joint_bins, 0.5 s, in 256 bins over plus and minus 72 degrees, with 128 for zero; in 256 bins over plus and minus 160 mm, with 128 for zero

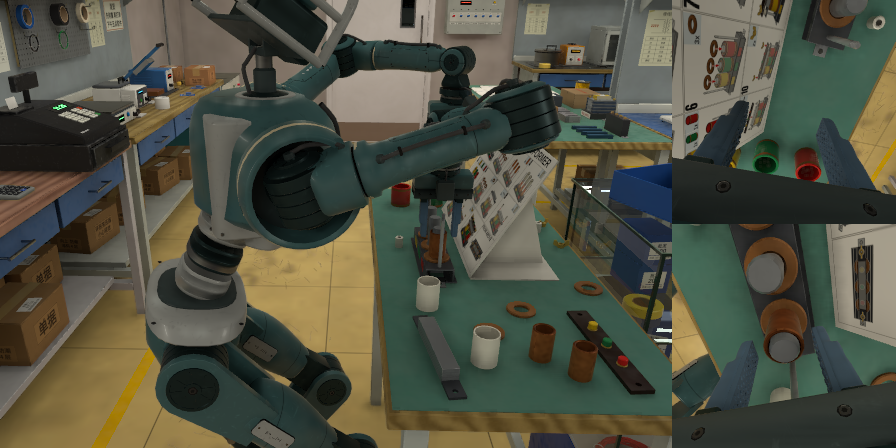R joints 111 16 -106 110 -74 75 13, 363 -7 93, 0 0 -100, 97 -26 0, 50. L joints 119 41 -108 95 112 -90 -55, 473 199 187, 0 0 -100, -97 26 0, 62. Torso joints 252. Base. Camera -86 -971 525, 22 90 -37, 97 -24 0

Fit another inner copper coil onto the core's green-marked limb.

138 136 138 125 141 143 118 130 129 139 126 154 124 134 142 144 128 128 128 128
